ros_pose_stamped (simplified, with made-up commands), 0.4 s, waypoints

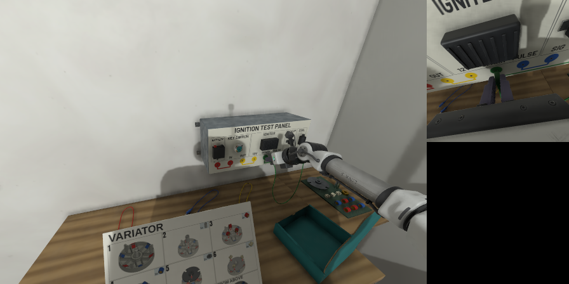R 821 -313 284, 80 16 -58, 21 -98 1, 12. Base. Camera 262 -6 632, 91 -6 -41, -7 -100 0
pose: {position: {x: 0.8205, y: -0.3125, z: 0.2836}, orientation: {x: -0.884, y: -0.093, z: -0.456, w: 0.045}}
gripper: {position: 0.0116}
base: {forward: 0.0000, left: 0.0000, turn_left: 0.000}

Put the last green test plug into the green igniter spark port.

pose: {position: {x: 0.8317, y: -0.3099, z: 0.2846}, orientation: {x: -0.882, y: -0.093, z: -0.459, w: 0.045}}
gripper: {position: 0.0003}
base: {forward: -0.0001, left: 0.0002, turn_left: 0.000}
